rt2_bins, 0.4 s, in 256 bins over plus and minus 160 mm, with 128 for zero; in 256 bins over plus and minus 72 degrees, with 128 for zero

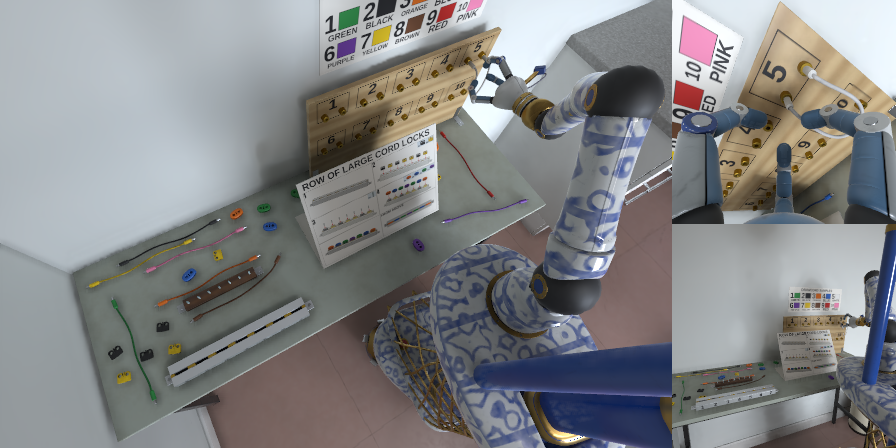R 664 -154 297, 96 20 -20, -19 -5 -98, 42, tips 0 -29 133, 25 14 132, -25 14 132. Base. Camera 32 497 1016, 38 -16 -91, -29 -96 4

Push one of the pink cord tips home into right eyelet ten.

0 128 128 128 128 128 128 180 128 128 128 128 128 128 128 128 128 127 135 128
